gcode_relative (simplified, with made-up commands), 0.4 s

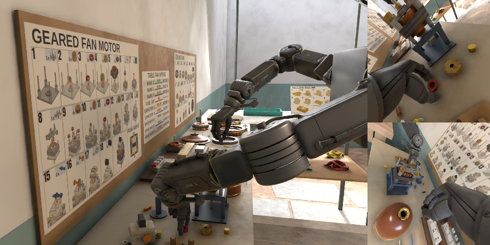R 463 -223 203, 4 4 -100, 71 70 6, 8, tips 12 30 104, 19 51 105, 5 50 105, -9 36 47, -18 35 43. L 544 87 13, 0 -2 -100, 0 100 -2, 38, tips 13 -14 105, 20 -64 105, 5 -64 106, -8 -33 56, -18 -33 50. Camera 385 840 453, 20 -96 -18, -98 -20 0

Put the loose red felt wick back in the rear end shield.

T1 G91 G1 X0.0 Y0.0 Z0.0 A0.0 B0.0 C0.0 S0.0
T2 G91 G1 X-0.5 Y0.4 Z-0.5 A0.0 B0.0 C0.0 S34.0
T2 M100 (thumb) -0.9 -2.8 -0.1
T2 M100 (index) 0.0 2.9 0.0
T2 M100 (middle) 0.0 2.9 0.0
